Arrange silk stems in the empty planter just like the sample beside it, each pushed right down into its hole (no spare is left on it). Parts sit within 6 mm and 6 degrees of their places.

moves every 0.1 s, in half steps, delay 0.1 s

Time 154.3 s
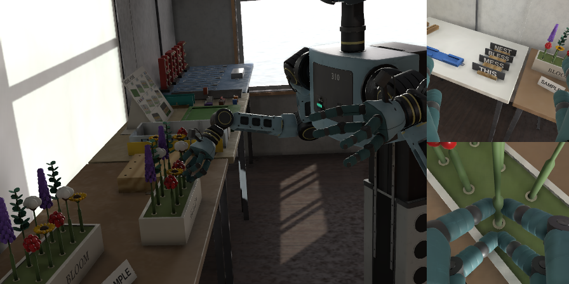C519 R467668675445566449431499572001t519492629i519509630m481504631r481495631e570645718 L548589497405523480476487596112t519566631i519434631m481434631r481566631e625644534

R498510501t500514493i500478488m500477486r500523486
R504500502t501500500i500500499m500499500r500499500
R512496514t500498500i500502500m500502500r500498500
R525496527t500496500i500503500m500504500r500496500
R535494545499504498500t499490500i500508500m500513499r500489499
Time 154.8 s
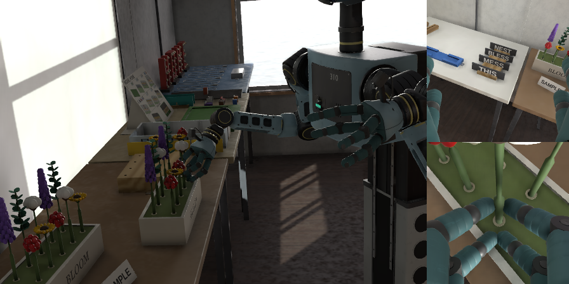C519 R467668676446567449431500572006t520490630i519512630m481506632r481492632e571644718 L547589497405523480476487596112t519566631i519434631m481434631r481566631e625644534

R540490558500510500500t499491501i500507501
R540488581500520500500t499494501r500491500
R538486598500528500500m500505500
R534492615500534500500
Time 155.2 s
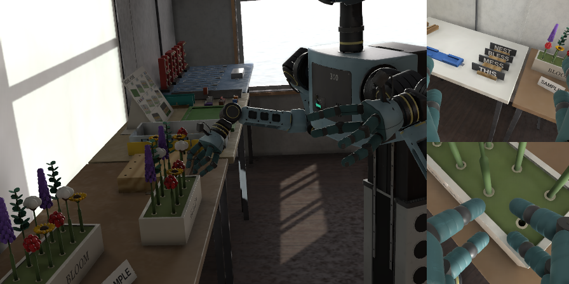C519 R474666688443567453437500577021t519481630i519518631m481517631r481482631e580642718 L547589497405523480476487596112t519566631i519434631m481434631r481566631e625644534

R528502618500538500500
R524512618501542502500
R517520615501544502500
R509522617499546503500
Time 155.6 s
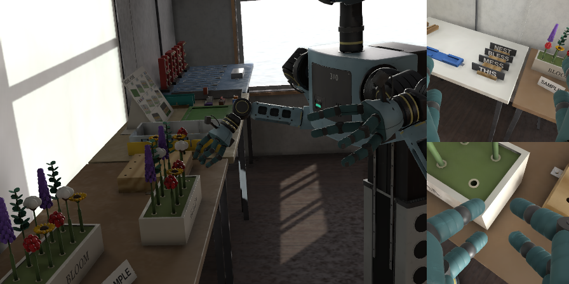C519 R479667708433567467456500590022t519481631i519519631m481519631r481481631e589640715 L547589497405523480476487596112t519566631i519434631m481434631r481566631e625644534

R501520617498546501500
R488520615500546500500
R476518615500546500500
R464518613501546502500
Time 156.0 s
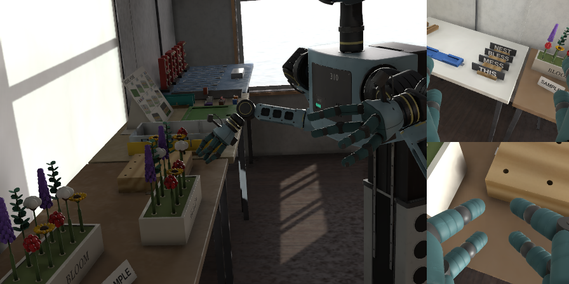C519 R478670732426566488485501599022t519481631i519519631m481519631r481481631e590642712 L547589497405523480476487596112t519566631i519434631m481434631r481566631e625644534

R456518613501544502500
R451518607503544501500
R452516597502540499500e437512515
R455512574503532501500
